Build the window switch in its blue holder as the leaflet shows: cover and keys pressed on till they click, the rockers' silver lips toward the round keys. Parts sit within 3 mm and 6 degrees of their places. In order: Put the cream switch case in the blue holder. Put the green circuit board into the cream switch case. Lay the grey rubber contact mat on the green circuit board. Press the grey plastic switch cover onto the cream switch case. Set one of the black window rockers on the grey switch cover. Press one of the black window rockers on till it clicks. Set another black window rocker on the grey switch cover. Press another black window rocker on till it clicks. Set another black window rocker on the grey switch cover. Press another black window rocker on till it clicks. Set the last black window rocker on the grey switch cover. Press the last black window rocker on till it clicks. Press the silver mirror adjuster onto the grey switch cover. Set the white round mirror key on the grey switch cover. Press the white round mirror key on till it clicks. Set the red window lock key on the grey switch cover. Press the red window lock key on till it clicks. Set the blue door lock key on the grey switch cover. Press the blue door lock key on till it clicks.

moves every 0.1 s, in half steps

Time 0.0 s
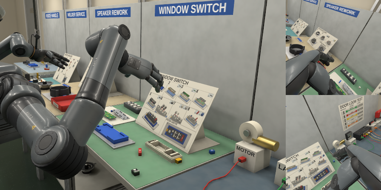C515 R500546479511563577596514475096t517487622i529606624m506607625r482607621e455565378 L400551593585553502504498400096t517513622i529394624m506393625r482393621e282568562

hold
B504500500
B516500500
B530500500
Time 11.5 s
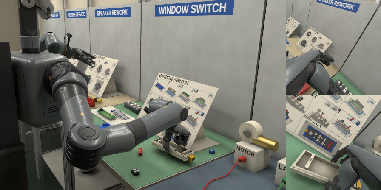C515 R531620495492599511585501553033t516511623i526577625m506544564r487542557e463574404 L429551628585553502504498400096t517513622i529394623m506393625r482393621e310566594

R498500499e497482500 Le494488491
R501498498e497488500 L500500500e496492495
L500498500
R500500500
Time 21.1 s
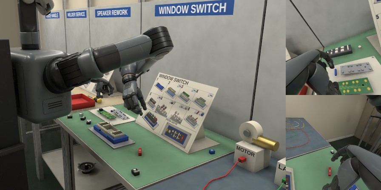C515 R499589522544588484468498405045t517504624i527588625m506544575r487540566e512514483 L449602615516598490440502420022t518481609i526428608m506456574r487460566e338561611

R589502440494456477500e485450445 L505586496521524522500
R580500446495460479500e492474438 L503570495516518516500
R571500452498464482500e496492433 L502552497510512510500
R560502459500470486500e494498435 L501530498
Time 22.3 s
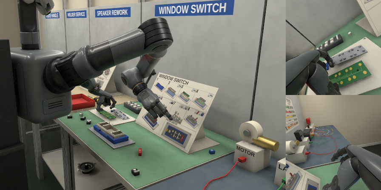C515 R523589507563577504508498400045t517504624i527588625m506544575r487540566e508508462 L450622614504600498428502431027t517484608i527424609m506456575r487460566e342566610

L495542504487506491500
L498532503490506493500
L499518502493502495500
hold
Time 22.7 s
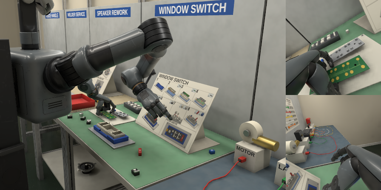C515 R523589507563577504508498400045t517504624i527588625m506544575r487540566e508508462 L449628615508599492426501432027t517484608i527424609m506456575r487460566e339568609

hold
hold
Lt500497500i500503500
Lt500495500i500505500
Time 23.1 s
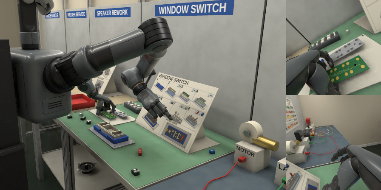C515 R523589507563577504508498400045t517504624i527588625m506544575r487540566e508508462 L449628615508599492426501432025t517482608i527425609m506456575r487460566e339568609

Lt500495500
Lt500500499i500501500
L500500500t500499499i500501499m500500498r500500498
L500494500m500500497r500500497
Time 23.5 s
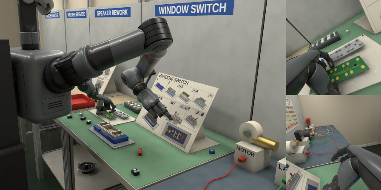C515 R523589507563577504508498400045t517504624i527588625m506544575r487540566e508508462 L449628615508599492426501432024t517482607i526427609m506456574r487460566e339568609

L501486498t501497500i500502500
L500478497t500498500i500502500m500500497r500500497
L501472496m500500497r500499498
L501464491502500501500i500503499r500499498
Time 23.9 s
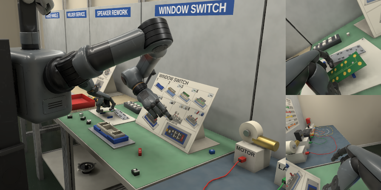C515 R523589507563577504508498400045t517504624i527588625m506544575r487540566e508508462 L449623614508599492426501432023t517481608i526427609m506456570r487459562e338567609

L501456484t500498499
L506452467502500501500
L510454451503498502500
L513462436503498502500e533508506
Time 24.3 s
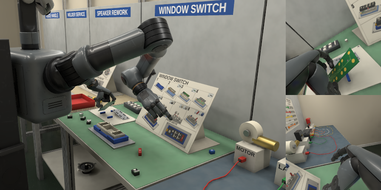C515 R523589507563577504508498400045t517504624i527588625m506544575r487540566e508508462 L450614608508600494427501432022t517481607i526427609m506456569r487459561e341564611

L515472423503500502500e541516504
L517480417503500502500e551518504
L518488412505498503500e564520503
L519494411e570524498
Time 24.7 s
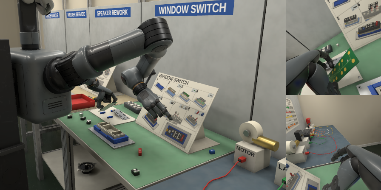C515 R523589507563577504508498400045t517504624i527588625m506544575r487540566e508508462 L454609590506600496427502431022t517481607i526427609m506456569r487459561e352568612

L519496411503498502500e573526493
L517500409503498502500
L517500409503500502500e585508491
L517500414503500502500e591484496
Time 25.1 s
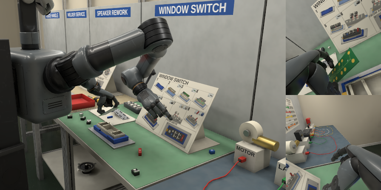C515 R523589507563577504508498400045t517504624i527588625m506544575r487540566e508508462 L458609570504600498428502431022t517481607i526427609m506456569r487459561e369572610

L516502421503498502500e592470494
L515504430503498502500e587462490
L512504438503500502500e577460488
L510506448e564466486
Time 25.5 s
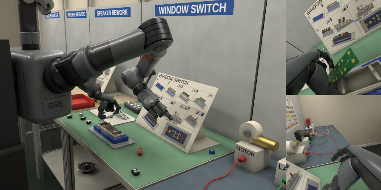C515 R523589507563577504508498400045t517504624i527588625m506544575r487540566e508508462 L461610552503600501429503430022t517481607i526427609m506456569r487459561e388565607

L507508459e550474484
L505508469500500500500e538478488
L505508479e528484488
L504510488e517488493
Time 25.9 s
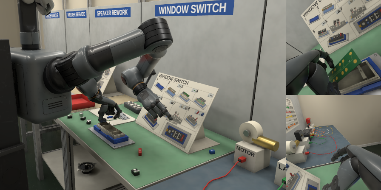C515 R523589507563577504508498400045t517504624i527588625m506544575r487540566e508508462 L462611546502600502429503430022t517481607i526427609m506456569r487459561e397560605

L499512494e510488497
Le506494499
L500502500
L500500500
hold
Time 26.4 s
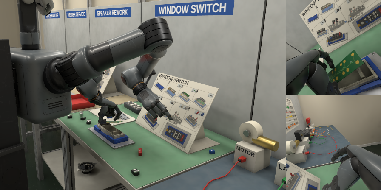C515 R523589507563577504508498400045t517504624i527588625m506544575r487540566e508508462 L462613546502600501429503430022t517480607i526427609m506456569r487459561e398558604

L500500500502500501500
L500500500510500507500e525478488
L500498497519500511500e548458477
L502498494524502514500e557448471
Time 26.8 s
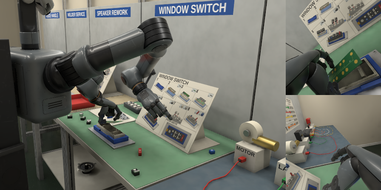C515 R523589507563577504508498400045t517504624i527588625m506544575r487540566e508508462 L462613546498600509428505430022t517480607i526427609m506456569r487459561e403554602

L502500494524502514500e555448467
L501498496524500514500e551456462
R499498502 L500500497522500513500e545458463
L500506497513502509500e530470472
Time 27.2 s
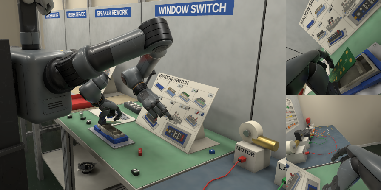C515 R523589507563577504508498400045t517504624i527588625m506544575r487540566e508508462 L462613545489596524427509432022t517480607i526427609m506456569r487459561e414544594

L500510500e512484486
L500512500500500500500e507486493
L500512500e507486493
L499512502e505488496
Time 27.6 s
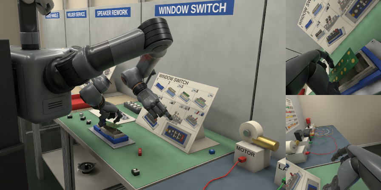C515 R523589507563577504508498400045t517504624i527588625m506544575r487540566e508508462 L462616545486595528426509433022t517480607i526427609m506456569r487459561e416540591

L500512500e506488495
L500514500e507492493
L500512500e507494493
Le506494495
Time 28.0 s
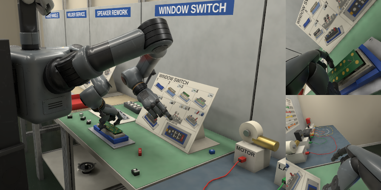C515 R523589507563577504508498400045t517504624i527588625m506544575r487540566e508508462 L462619545486595528426509433022t517480607i526427609m506456569r487459561e418538590

hold
Lt502498500
hold
Lt501499500i500502499
L500502500t500499500i500501500
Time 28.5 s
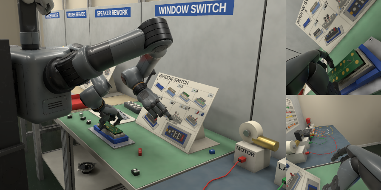C515 R523589507563577504508498400045t517504624i527588625m506544575r487540566e508508462 L462619545486595528426509433022t517480607i526427609m506456569r487459561e418538590

L501502498497502500500t499500500i500499500e502488497
Lt499502500i500498500
Lt500503500i500498500
Lt500504500i500497500e502494497
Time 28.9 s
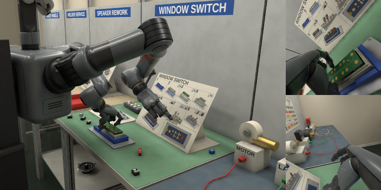C515 R523589507563577504508498400045t517504624i527588625m506544575r487540566e508508462 L462619545486595527426508433025t516482607i527425609m506456569r487459561e418536589

L499498502m500500503r500501502e503486495
L497488500m500500504r500501504e501482498
Re500502497 L498478499t501501500m500500504
L500470500t501500500m500500503r500500503
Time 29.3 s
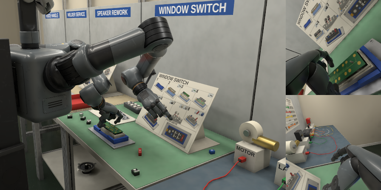C515 R523590507563577504508498400045t517504624i527588625m506544575r487540566e509508462 L462616545486595527426508433028t517484608i527423609m506456573r487460565e418533589

L500464500
L500456500497500498500
L497454500495500494500r500500501
L496458502486500488500
